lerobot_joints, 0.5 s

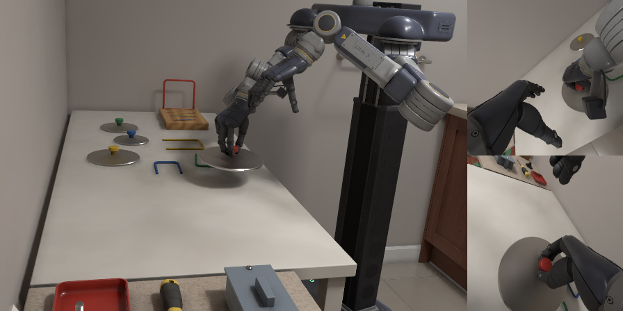R joints 3 50 -59 92 21 -87 41, 496 68 93, 0 0 -100, 93 36 0, 15, tips 14 30 124, 24 61 126, 6 59 125, -10 43 56, -22 42 51. L joints 56 79 -62 117 69 -91 35, 455 184 237, 0 0 -100, -95 30 0, 96, tips 15 12 123, 21 -106 124, 4 -106 125, -13 -107 122, -28 -104 102. Torso joints 583. Base. Camera 1179 1227 487, -49 -82 -29, -87 49 7
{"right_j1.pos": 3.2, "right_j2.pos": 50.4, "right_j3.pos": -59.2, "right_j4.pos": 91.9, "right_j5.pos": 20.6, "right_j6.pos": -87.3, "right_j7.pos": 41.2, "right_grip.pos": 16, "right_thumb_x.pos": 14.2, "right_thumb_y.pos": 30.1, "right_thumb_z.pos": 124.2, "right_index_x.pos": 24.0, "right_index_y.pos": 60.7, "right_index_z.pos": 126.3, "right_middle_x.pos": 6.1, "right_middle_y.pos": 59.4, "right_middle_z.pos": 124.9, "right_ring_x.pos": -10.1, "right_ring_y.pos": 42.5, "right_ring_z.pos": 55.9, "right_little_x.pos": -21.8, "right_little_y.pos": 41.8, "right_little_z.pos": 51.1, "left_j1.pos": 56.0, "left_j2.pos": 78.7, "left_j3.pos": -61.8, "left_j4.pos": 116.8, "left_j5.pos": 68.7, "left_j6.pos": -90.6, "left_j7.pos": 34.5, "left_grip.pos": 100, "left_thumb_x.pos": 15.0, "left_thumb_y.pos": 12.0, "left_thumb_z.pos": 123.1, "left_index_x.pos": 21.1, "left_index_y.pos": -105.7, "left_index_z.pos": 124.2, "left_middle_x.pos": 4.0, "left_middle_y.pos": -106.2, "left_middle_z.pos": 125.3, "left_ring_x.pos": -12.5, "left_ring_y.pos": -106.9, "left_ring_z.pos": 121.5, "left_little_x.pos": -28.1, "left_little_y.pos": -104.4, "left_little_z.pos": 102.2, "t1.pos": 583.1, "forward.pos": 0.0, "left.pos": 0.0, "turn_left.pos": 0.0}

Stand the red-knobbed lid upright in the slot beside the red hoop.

{"right_j1.pos": 16.0, "right_j2.pos": 50.8, "right_j3.pos": -63.5, "right_j4.pos": 101.0, "right_j5.pos": 18.8, "right_j6.pos": -93.6, "right_j7.pos": 31.3, "right_grip.pos": 0, "right_thumb_x.pos": 17.9, "right_thumb_y.pos": 48.9, "right_thumb_z.pos": 118.2, "right_index_x.pos": 21.6, "right_index_y.pos": 48.0, "right_index_z.pos": 122.1, "right_middle_x.pos": 5.9, "right_middle_y.pos": 53.9, "right_middle_z.pos": 122.2, "right_ring_x.pos": -10.3, "right_ring_y.pos": 42.6, "right_ring_z.pos": 55.8, "right_little_x.pos": -21.2, "right_little_y.pos": 41.0, "right_little_z.pos": 51.8, "left_j1.pos": 56.0, "left_j2.pos": 78.7, "left_j3.pos": -61.8, "left_j4.pos": 116.8, "left_j5.pos": 68.7, "left_j6.pos": -90.6, "left_j7.pos": 34.5, "left_grip.pos": 100, "left_thumb_x.pos": 15.0, "left_thumb_y.pos": 12.0, "left_thumb_z.pos": 123.1, "left_index_x.pos": 21.1, "left_index_y.pos": -105.6, "left_index_z.pos": 124.2, "left_middle_x.pos": 4.0, "left_middle_y.pos": -106.2, "left_middle_z.pos": 125.3, "left_ring_x.pos": -12.6, "left_ring_y.pos": -106.9, "left_ring_z.pos": 121.5, "left_little_x.pos": -28.2, "left_little_y.pos": -104.4, "left_little_z.pos": 102.2, "t1.pos": 583.2, "forward.pos": 0.0, "left.pos": -0.1, "turn_left.pos": 0.0}
